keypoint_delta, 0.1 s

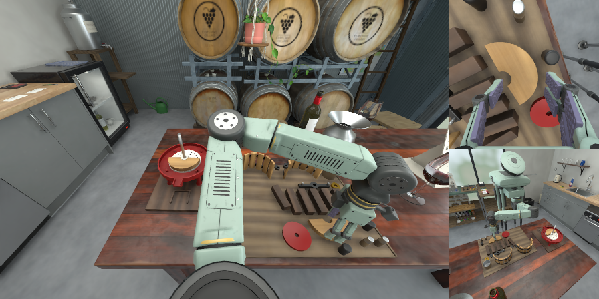R 346 488 212, 0 100 -1, -43 0 -91, 68. Base. Head 0 40. Camera 555, 0 64 77, 100 0 0

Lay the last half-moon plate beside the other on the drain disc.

R500523501500500500500500500
